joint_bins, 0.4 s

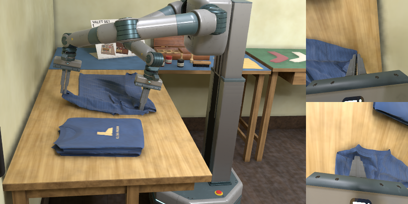R joints 73 -16 -106 95 62 -86 27, 401 225 17, 21 0 -98, 98 -1 21, 0. L joints 87 17 -106 64 87 -67 -44, 783 127 77, 17 0 -99, 98 -5 17, 4. Torso joints 745. Base. Camera 638 1857 710, -17 -91 -37, -99 16 5

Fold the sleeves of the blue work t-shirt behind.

127 128 129 127 131 129 126 0 121 123 125 116 125 139 125 10 128 128 128 128
